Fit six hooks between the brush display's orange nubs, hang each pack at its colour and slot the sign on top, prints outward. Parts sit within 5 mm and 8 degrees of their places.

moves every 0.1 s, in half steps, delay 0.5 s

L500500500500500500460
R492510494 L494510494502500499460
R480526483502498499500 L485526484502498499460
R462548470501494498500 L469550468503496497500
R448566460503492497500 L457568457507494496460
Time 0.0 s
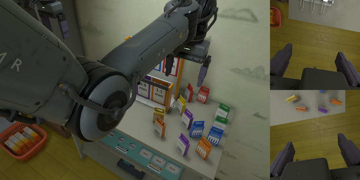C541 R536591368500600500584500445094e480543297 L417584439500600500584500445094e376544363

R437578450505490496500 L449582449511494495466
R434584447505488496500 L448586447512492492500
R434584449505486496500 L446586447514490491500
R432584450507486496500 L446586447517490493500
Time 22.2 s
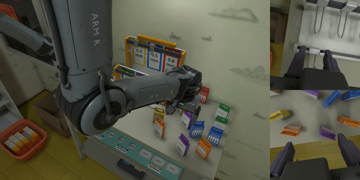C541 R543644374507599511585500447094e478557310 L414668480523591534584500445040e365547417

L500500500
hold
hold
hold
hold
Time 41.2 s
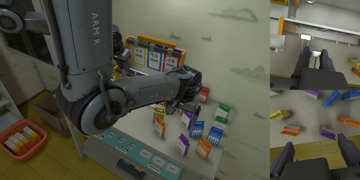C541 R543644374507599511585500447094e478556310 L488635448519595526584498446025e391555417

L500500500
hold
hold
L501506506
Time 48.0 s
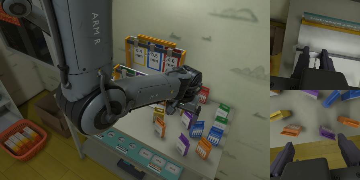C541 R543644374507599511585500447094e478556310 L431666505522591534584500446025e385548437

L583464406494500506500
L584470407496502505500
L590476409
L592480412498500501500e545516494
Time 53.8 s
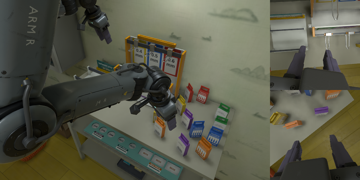C541 R526633361526596514547500412062e454548293 L463600461524594522568500426040e383553389

B500498504
B500495514
B501492525
B502488536
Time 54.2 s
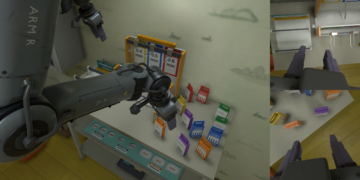C541 R526633361526596514548500412062e454548293 L458599464525594523568500427040e387553383

B503484546
B504481555
B504479562
B505477567
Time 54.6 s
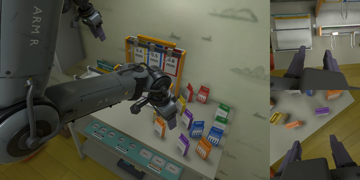C541 R526633362526596514549500413062e456548293 L456599464525594524569500428040e387553381

B505476572
B505475575
B505475576
B506475575
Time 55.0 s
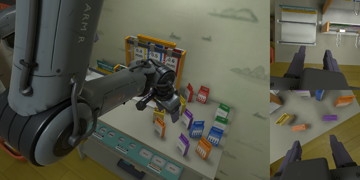C541 R530633370524596518561500420062e469548292 L447599461521594527579500438040e389553370

B506475573
B505477569
B504479563
B503481555
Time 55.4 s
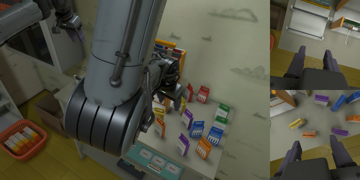C541 R532633384519596522577500436062e490548295 L431599455515594531590500457040e395553353

B503484547
B503487538
B502491528
B501495517
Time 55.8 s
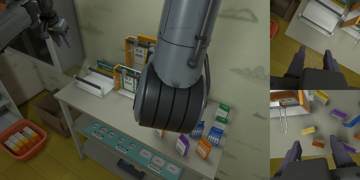C541 R532633399514596526589499455062e511548303 L418599445508594533598500478040e405553338

hold
hold
hold
hold
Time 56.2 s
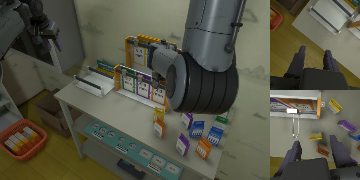C541 R530633409510596528595499469062e524548310 L410599437503594534600500493040e413553329

hold
R500506500 L500506500
R500520500e500518500 L500520500e498518500
R500536500e500536500 L500536500e500536500
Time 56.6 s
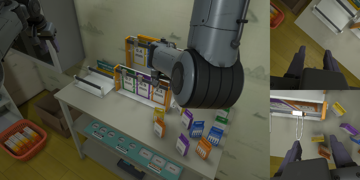C541 R529633411509596528596500472062e526548312 L408599435501594534600500496040e415553328

R500544500e500544500 L500544500e500544500
R500542500e500542500 L500542500e498542500
R500536500e500540498 L500536500e506540501
R500520500e500528498 L502520500e508528500
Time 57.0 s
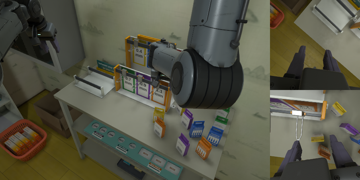C541 R529634411509596528596500472062e526548312 L408600435501594534600500496040e414553328

Le504510501
R500500500
hold
hold
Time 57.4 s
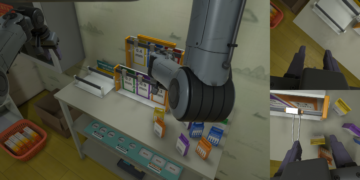C541 R529644411509596528596500472062e526557313 L408610435501594534600500497040e414562328

R500500498
R506500483498502491500
R508506467496506484500
R498532458495510488500
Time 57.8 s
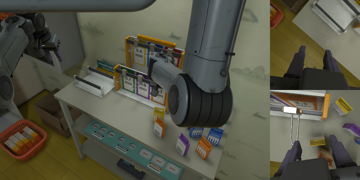C541 R529645411509596528596500472062e526560312 L408611435501594534600500496040e415565328

R487558462497514497500 L498500500
R482556481502512509500
R483540502504506517500
R490520506
R497506503501500504500
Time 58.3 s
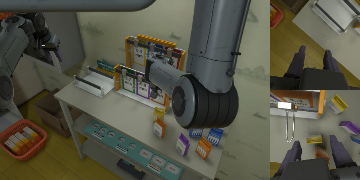C541 R530646407515595526595494470062e528560311 L408611435501594534600500496040e415565328

hold
hold
R500518500500502500500
R501538502
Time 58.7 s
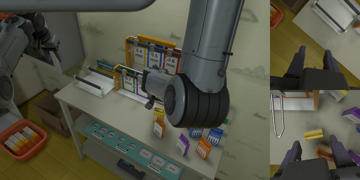C541 R527657403512596525593498462062e523560312 L408611435501594534600500496040e415565328

R501554504
R502562507500500500497
R503556505
R501542504500502500496
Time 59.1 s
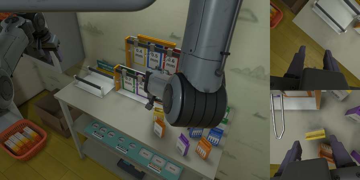C541 R526658403510596526593500462062e523560312 L408611435501594534600500496040e415565328

R500522502
R500506500
hold
R500500500500500500497
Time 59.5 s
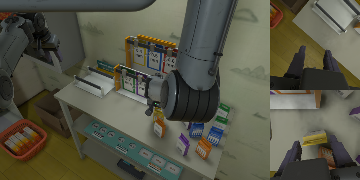C541 R527669404511596525592500461062e523562318 L408611435501594534600500496040e415565328

R500500500
R500500500500500500497
hold
R500500500500500500497
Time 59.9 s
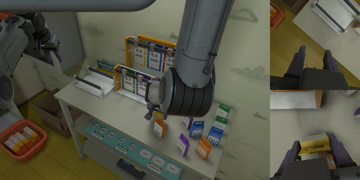C541 R527675404511596525592500461058e522564322 L408611435501594534600500496040e415565328

hold
hold
R506478500498500501500
R514454501497500503500
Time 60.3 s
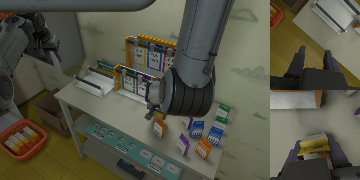C541 R527675404511596525592500461052e522564322 L408611435501594534600500496040e415565328

R531430508494498507500
R542410515491498510500
R537394524491500510500
R519388532492500508500
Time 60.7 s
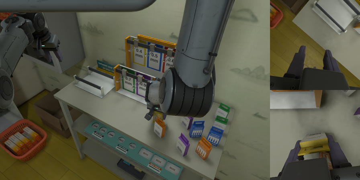C541 R527674404511596525592500461051e522564322 L408611435501594534600500496040e415565328

R494390540492502506500
R475394549495504505500
R455404557497504503500
R437416561497506503500
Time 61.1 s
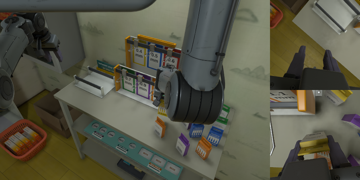C541 R534657407505598520592503461051e524562316 L408611435501594534600500496040e415565328

R424432565498508501500
R416448572499510498500
R415466576501510496500
R414482581503508497500
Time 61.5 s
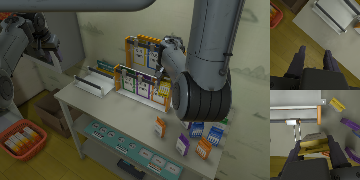C541 R531632416501599516591506459051e529563318 L408611435501594534600500496040e415565328

R415504586503508495500
R420520589506508493500
R428534589508508492500
R440542584509506490500
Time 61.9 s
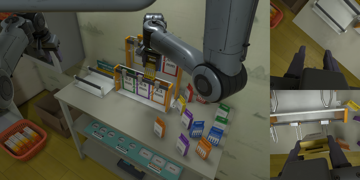C541 R515619431503599515588505453051e547567338 L408611435501594534600500496040e415565328

R457538565508504492500
R472528545507502496500
R488516522
hold
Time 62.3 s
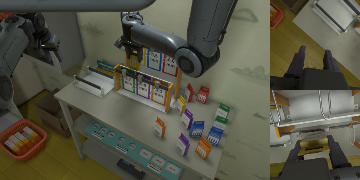C541 R497621450509598518585502448051e541567364 L408611435501594534600500496040e415565328

R500502500
hold
R500500500 L500500500
R507500512
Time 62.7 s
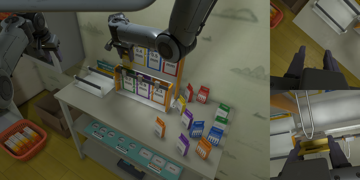C541 R488628463515596522584500445051e528564377 L408611435501594534600500496040e415565328

R515502522
R517504529
R519506532
R522504536
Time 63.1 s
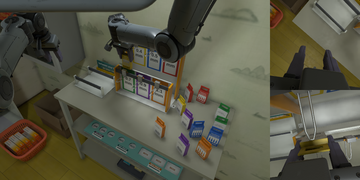C541 R488628463515596523584500445051e527563377 L408611435501594534600500496040e415565328

R525502539
R523502533
R516502525
R509502513
